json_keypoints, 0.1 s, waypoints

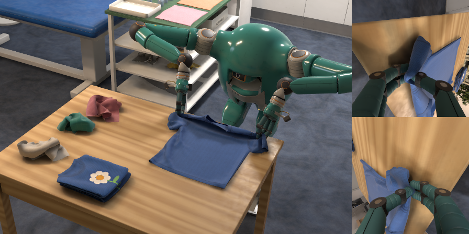R 499 -173 805, 60 20 -77, -74 -23 -63, 0, tips 0 -3 141, 12 7 145, -12 9 145. L 499 197 804, 61 -18 -77, 74 -22 64, 0, tips 0 4 141, 12 -7 144, -12 -7 145. Base. Camera 2141 620 1978, -75 -37 -55, -46 89 2
{"right": {"points": [427.1, -197.5, 897.9, 506.5, -170.9, 811.3, 491.7, -175.4, 798.7], "thumb": [0.0, -3.0, 141.5], "index": [11.5, 6.8, 145.0], "middle": [-11.5, 8.5, 145.3]}, "left": {"points": [426.1, 219.1, 897.0, 506.5, 195.0, 810.7, 491.7, 199.4, 798.0], "thumb": [0.0, 4.2, 141.3], "index": [11.5, -7.1, 144.3], "middle": [-11.5, -7.5, 144.7]}, "base": [0.0, 0.0, 0.000]}

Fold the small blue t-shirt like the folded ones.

{"right": {"points": [426.3, -190.5, 896.6, 507.2, -169.9, 809.8, 492.1, -173.4, 797.2], "thumb": [0.0, 16.7, 129.2], "index": [11.5, -10.3, 135.5], "middle": [-11.5, -11.2, 135.0]}, "left": {"points": [426.0, 212.0, 897.0, 506.7, 193.9, 809.4, 491.4, 197.3, 797.0], "thumb": [0.0, -14.8, 129.7], "index": [11.5, 9.5, 135.9], "middle": [-11.5, 9.2, 136.1]}, "base": [0.3, 0.0, 0.000]}
